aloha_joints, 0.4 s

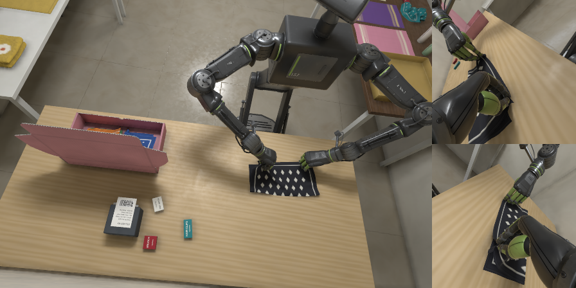R joints 88 48 -115 106 108 -32 -50, 417 -120 54, 8 1 -100, 1 100 1, 0, tips 14 39 125, 24 50 126, 4 52 126, -12 47 122, -28 49 109. L joints 86 46 -120 108 103 -26 -47, 386 106 17, 6 -1 -100, 2 100 -1, 0, tips 16 -45 122, 21 -57 125, 4 -54 124, -12 -52 122, -27 -54 109. Torso joints 434. Base. Camera 841 -415 1082, -43 6 -90, -7 99 10
[1.498, 0.795, -2.099, 1.879, 1.800, -0.461, -0.819, 0.00, 0.016, -0.045, 0.122, 0.021, -0.057, 0.125, 0.004, -0.054, 0.124, -0.012, -0.052, 0.122, -0.027, -0.054, 0.109, 1.537, 0.844, -2.010, 1.850, 1.881, -0.567, -0.871, 0.00, 0.014, 0.039, 0.125, 0.024, 0.050, 0.126, 0.004, 0.052, 0.126, -0.012, 0.047, 0.122, -0.028, 0.049, 0.109, 0.434, 0.000, 0.000, 0.000]

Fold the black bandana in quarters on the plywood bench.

[1.533, 0.810, -2.066, 1.890, 1.831, -0.513, -0.819, 0.00, 0.017, -0.057, 0.117, 0.021, -0.047, 0.122, 0.004, -0.052, 0.123, -0.012, -0.051, 0.122, -0.027, -0.054, 0.109, 1.538, 0.844, -2.010, 1.851, 1.880, -0.566, -0.869, 0.00, 0.017, 0.061, 0.116, 0.020, 0.038, 0.121, 0.005, 0.044, 0.122, -0.012, 0.047, 0.122, -0.028, 0.049, 0.109, 0.434, 0.000, 0.000, 0.000]
